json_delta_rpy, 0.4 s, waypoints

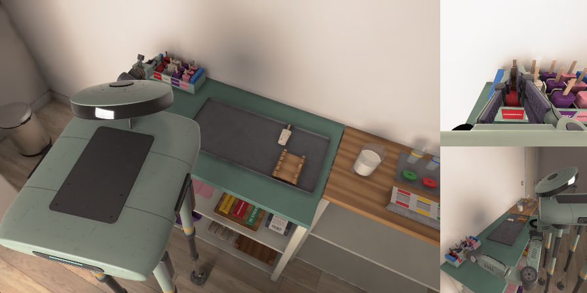R 854 237 130, 96 -21 -17, -21 -98 0, 9. Base. Camera -370 -362 1124, 60 12 -79, 22 -98 2

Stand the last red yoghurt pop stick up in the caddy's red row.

{"arm": {"position": {"x": -0.8, "y": 0.0, "z": -18.3}, "rotation": {"roll": 0.0, "pitch": 0.1, "yaw": 0.0}, "grip": 0.05}, "base": {"forward": 0.0, "left": 0.1, "turn_left": 0.0}}
